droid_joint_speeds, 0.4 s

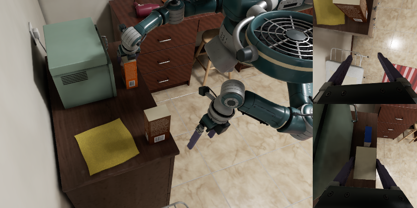R joints 88 10 -95 40 -115 102 119, 461 -246 141, -1 -53 -85, -100 1 1, 64. L joints 67 64 -50 105 -96 99 -40, 363 278 183, 18 -11 -98, -96 -25 -14, 80. Torso joints 693. Camera 660 656 873, -23 -62 -75, -94 35 1

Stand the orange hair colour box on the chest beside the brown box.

[-0.08, -0.01, -0.02, -0.07, -0.02, -0.08, -0.01, 0.26, 0.00, 0.00, 0.00, 0.00, 0.00, 0.00, 0.00, 0.00, 0.000]
